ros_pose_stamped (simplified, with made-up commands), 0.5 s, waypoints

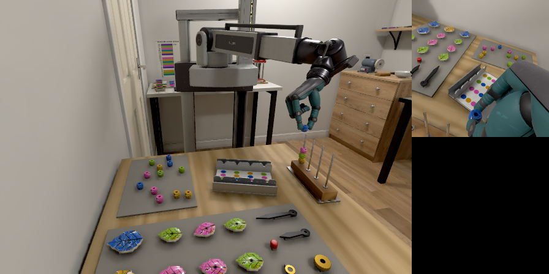R 676 244 157, 42 7 -91, 15 -99 0, 0, tips 15 36 122, 16 62 122, 7 33 70, -8 29 65, -17 31 57. Camera 1247 -14 372, -92 -3 -40, -2 100 -2
pose: {position: {x: 0.6757, y: 0.2441, z: 0.1565}, orientation: {x: -0.973, y: -0.074, z: -0.216, w: 0.017}}
gripper: {position: 0.0000}
thumb: {thumb_x: 0.0153, thumb_y: 0.0355, thumb_z: 0.1218}
index: {index_x: 0.0161, index_y: 0.0623, index_z: 0.1222}
middle: {middle_x: 0.0067, middle_y: 0.0327, middle_z: 0.0699}
ring: {ring_x: -0.0078, ring_y: 0.0287, ring_z: 0.0645}
little: {little_x: -0.0170, little_y: 0.0311, little_z: 0.0567}

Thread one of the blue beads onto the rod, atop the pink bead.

pose: {position: {x: 0.6733, y: 0.2602, z: 0.1565}, orientation: {x: -0.974, y: -0.066, z: -0.217, w: 0.015}}
thumb: {thumb_x: 0.0164, thumb_y: 0.0476, thumb_z: 0.1176}
index: {index_x: 0.0177, index_y: 0.0506, index_z: 0.1193}
middle: {middle_x: 0.0067, middle_y: 0.0328, middle_z: 0.0698}
ring: {ring_x: -0.0080, ring_y: 0.0289, ring_z: 0.0634}
little: {little_x: -0.0166, little_y: 0.0311, little_z: 0.0574}
